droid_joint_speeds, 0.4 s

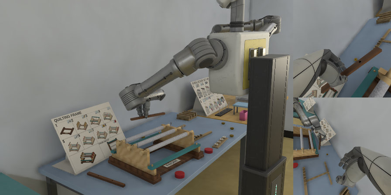R joints 63 106 -58 121 113 -49 -11, 532 -425 534, 0 0 -100, 77 64 -1, 31, tips 15 27 134, 25 74 136, 6 74 136, -11 74 131. L joints 49 33 -70 100 23 -66 65, 646 35 221, 0 0 -100, -95 30 0, 13, tips 16 -35 134, 25 -65 136, 6 -65 135, -11 -64 131. Torso joints 931. Base. Camera -614 1270 739, 69 -69 -22, -71 -70 -3

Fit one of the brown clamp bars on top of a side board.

[0.00, 0.00, 0.00, 0.00, 0.00, 0.00, 0.00, 0.70, 0.000, 0.000, 0.000, 0.000, 0.000, 0.000, 0.000, 0.000, 0.000, 0.000, 0.000, 0.000, 0.00, 0.00, 0.00, 0.00, 0.00, 0.00, 0.00, 1.00, 0.000, 0.000, 0.000, 0.000, 0.000, 0.000, 0.000, 0.000, 0.000, 0.000, 0.000, 0.000, 0.000, -0.039, 0.067, 0.002]
